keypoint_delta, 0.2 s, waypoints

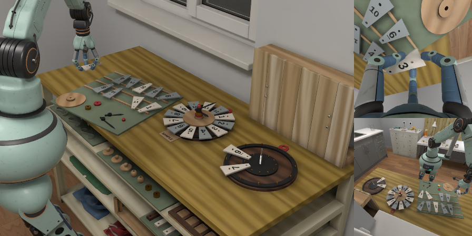R -398 859 1883, 0 100 0, -96 0 27, 39, tips 0 -27 146, 23 14 145, -25 14 146. Base. Camera 974, 0 51 86, 100 0 0

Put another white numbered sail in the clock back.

R501500499485499505514499496t500510496i490494496m513491495 B500490500
